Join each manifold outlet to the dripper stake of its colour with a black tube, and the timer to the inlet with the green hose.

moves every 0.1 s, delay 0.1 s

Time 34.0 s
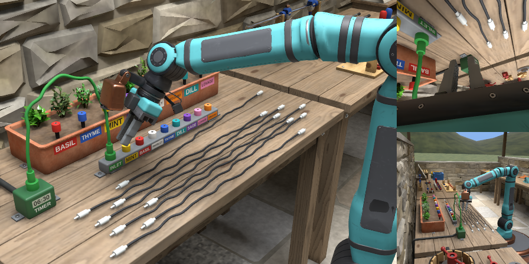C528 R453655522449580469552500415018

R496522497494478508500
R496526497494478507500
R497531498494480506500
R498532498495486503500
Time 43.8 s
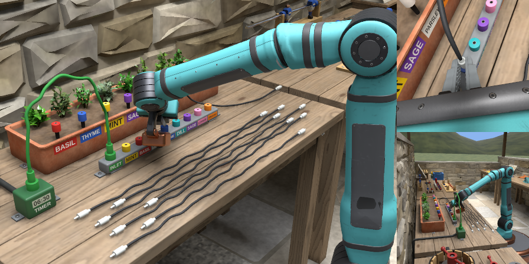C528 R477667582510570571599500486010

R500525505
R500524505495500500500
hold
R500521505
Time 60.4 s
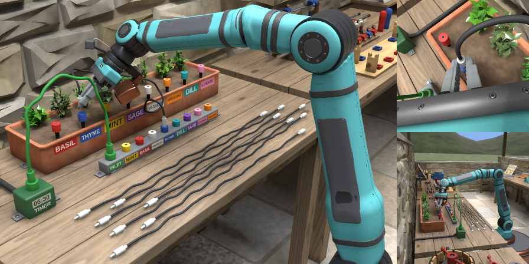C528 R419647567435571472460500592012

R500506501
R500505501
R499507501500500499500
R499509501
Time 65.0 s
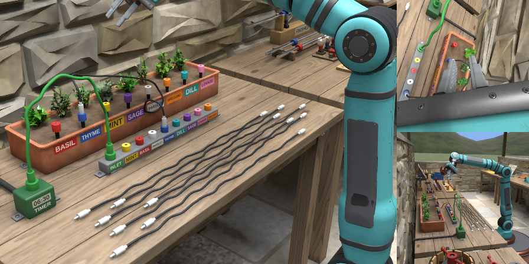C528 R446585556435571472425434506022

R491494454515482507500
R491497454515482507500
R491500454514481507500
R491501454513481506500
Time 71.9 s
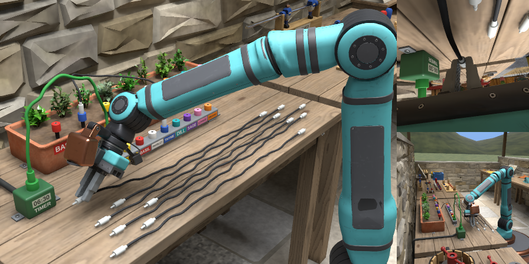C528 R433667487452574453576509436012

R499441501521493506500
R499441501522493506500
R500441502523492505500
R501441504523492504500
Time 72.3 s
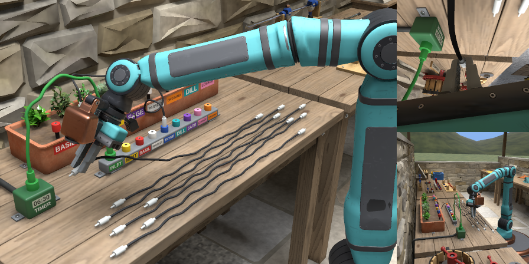C528 R433647487450580468580529448012

R502442509523492503500
R503443515522492503500
R506448524522492502500
R509455533522492501500
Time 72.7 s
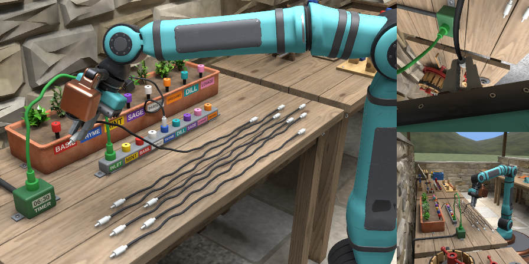C528 R434627491449585485583544466012

R513464542523491500500
R515473549523491499500
R516483554523491498500
R516492556522492497500
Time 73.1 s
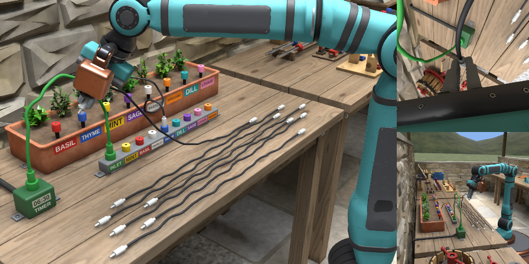C528 R439617506450586503586550488012

R516497558522492496500
R516500558522492495500
R517502558523491494500
R517505557523491494500
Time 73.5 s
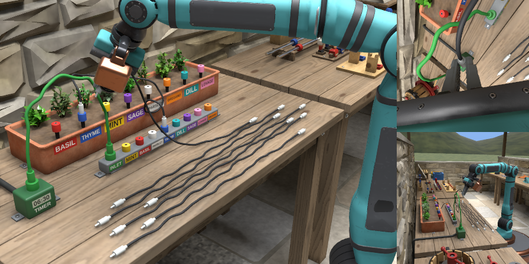C528 R444616525453586520588546509012

R517511556522492493500
R516518555522492492500
R514528550521492491500
R512538543521492490500
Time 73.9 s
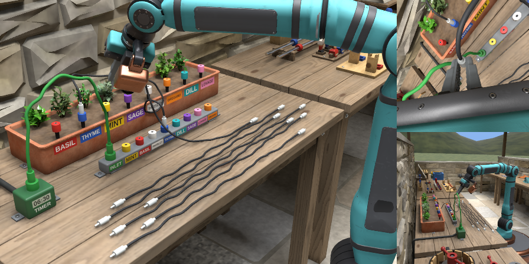C528 R450620543457582537590534529012

R509547533521493490500
R506554524521493489500
R504560515520493489500
R502563508518494489500
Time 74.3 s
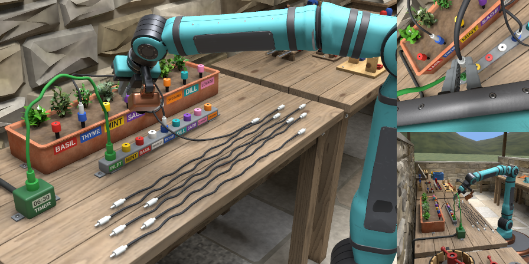C528 R453636553463576554589514543012

R501561503514495491500
R500557501509497494500
R499546500
R500535501
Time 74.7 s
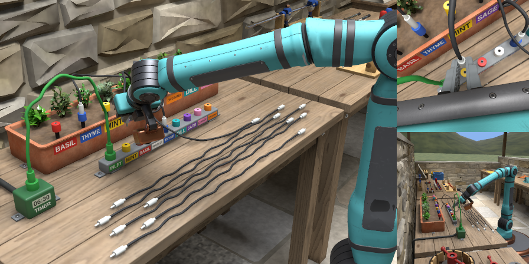C528 R453656553466571562588500548012

R500520501
R500510501
R500504501
hold
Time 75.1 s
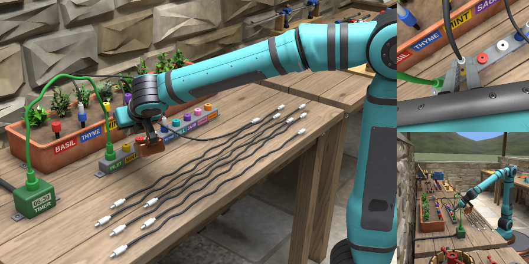C528 R453661553466571562588500548012

hold
hold
hold
hold
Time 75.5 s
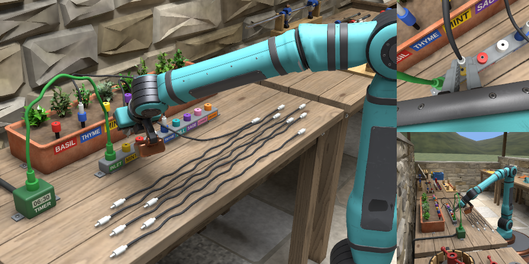C528 R453661553466571562588500548012

R498504498
R496508496
R495511495
R495510497500500499500
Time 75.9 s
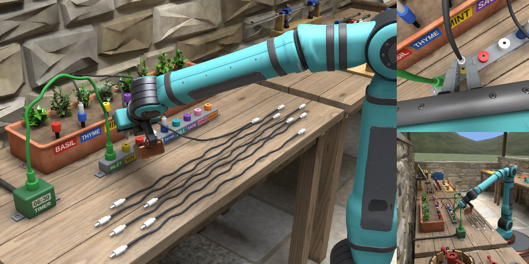C528 R452663552466571562588500548012

R497508498
R499505500
R500505500
R500505501
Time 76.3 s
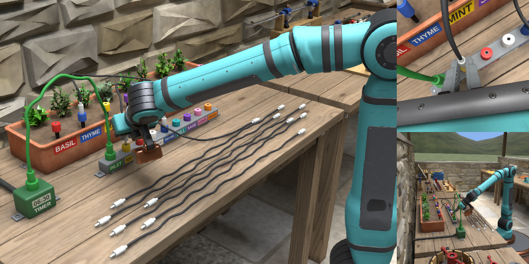C528 R452665551467571562588499548012

R499507501
R499509502
R499512502499500499500
R499516503497500499500
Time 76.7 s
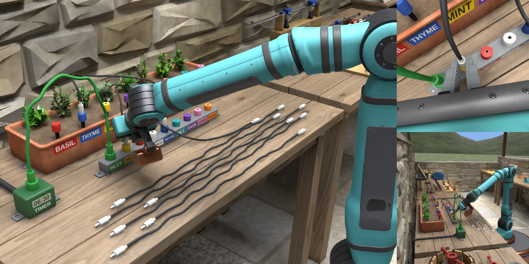C528 R451666551467571562588499548012

R498520504496500498500
R498523504496500498500
R498525505496500497500
R498522505
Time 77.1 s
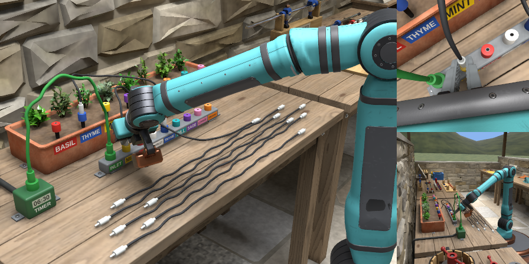C528 R451668551467572561588500548012

R498523505
R498521504
R499512503499500499500
R500502501501501500500
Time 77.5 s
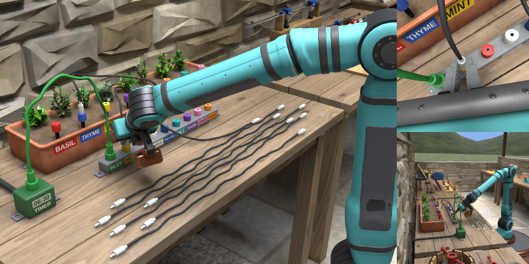C528 R451668551467572561588500548012

R500499500
R500498500501500500500
hold
hold
hold
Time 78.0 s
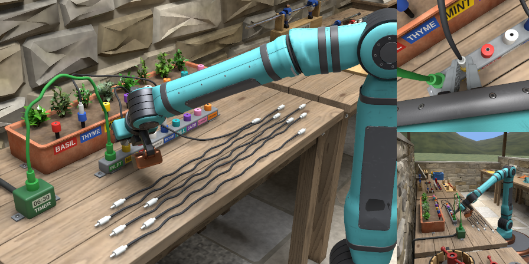C528 R451668551467571562588499548012

R500498501501500501510
hold
hold
hold
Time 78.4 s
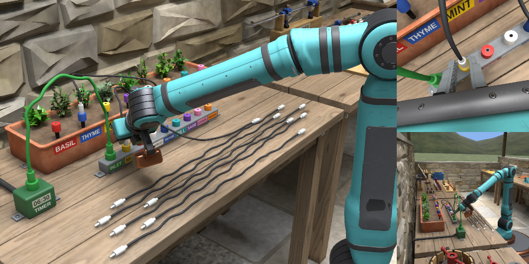C528 R451668551466570563588500548022

R501500499
R505491492
R510481483
R515468473499502501500
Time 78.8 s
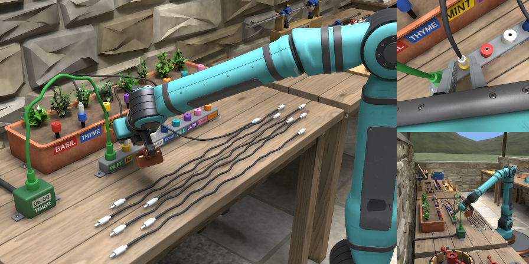C528 R453665549466570563588500548022

R519461466498505502500
R520459463495510505500
R520461464493515508500
R518464469492519510500
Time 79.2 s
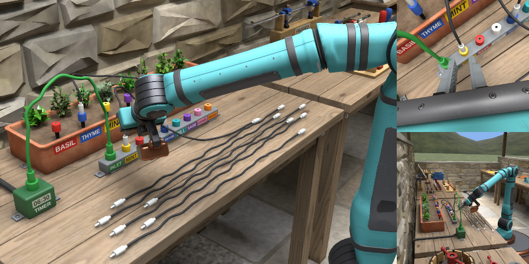C528 R460651537469571563592506539022

R516467474492521511500
R515467479493521511500
R513469482493520511500
R509478488496514508500
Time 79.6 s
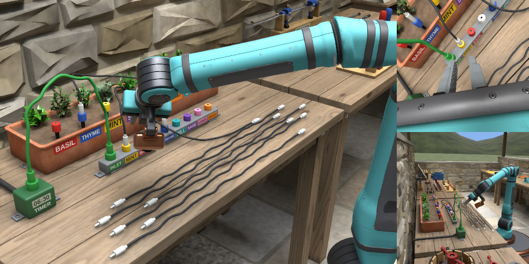C528 R465640528475573563597521515022

hold
R501498500
hold
hold
R504489497497507504497
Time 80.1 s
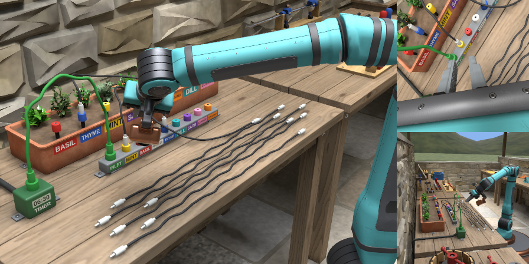C528 R466637527476573564597525508022

R509476494495514507500
R513465493494519510500
R513463496495520511500
R512463502495521512500
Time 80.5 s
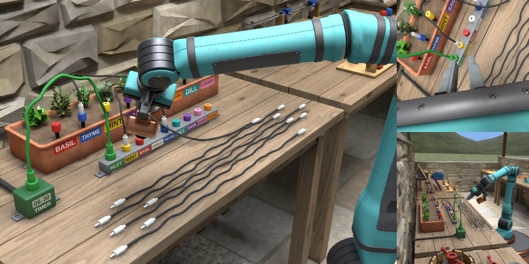C528 R469629524480575564594532492019

R511464506495522512500
R512464511496522511500
R513466514496522511500
R515469518497521511500
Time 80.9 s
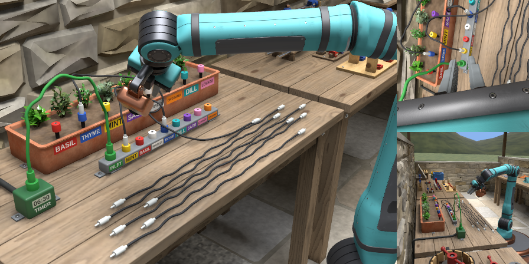C528 R473616526486576564584544467019

R518473521497521511500
R520478524497521511500
R522482526498522511500
R523485528498522512500
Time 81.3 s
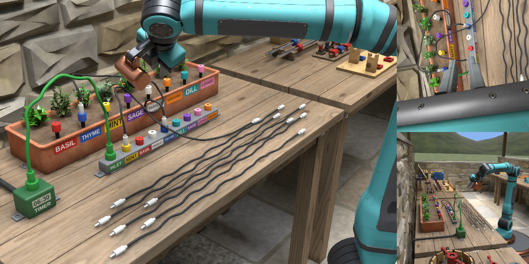C528 R479607533491577563566552446019

R524489529499522511500
R525492530499522511500
R525495531499522511500
R525497531500522511500
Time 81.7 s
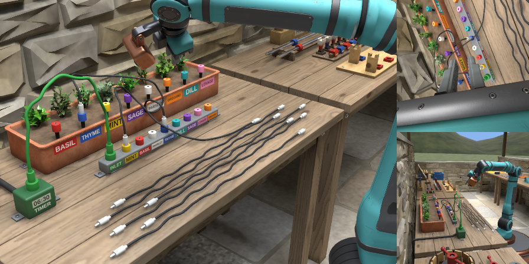C528 R488603543498577563542558431019

R525499531500522511500
R525500531501522511500
R525501532501522511500
R525501532501521511500
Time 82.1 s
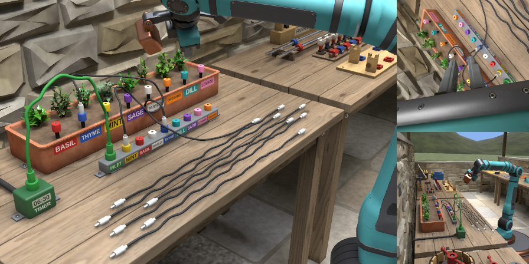C528 R497602553504577563515562423019

R524501532501521511500
R524500532502522511500
R525500532503522511500
R525500533503522511500
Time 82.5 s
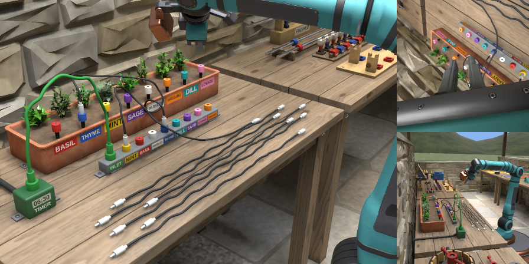C528 R505602564510578562486563424019

R525501533503522510500
R525501534503522510500
R525501534504522510500
R526501533504521510500
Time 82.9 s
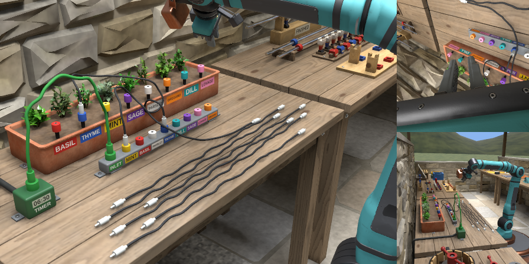C528 R514603575516577561459562433019

R525502533505521510500
R525505533505521510500
R525508534506522510500
R525512533506522510500
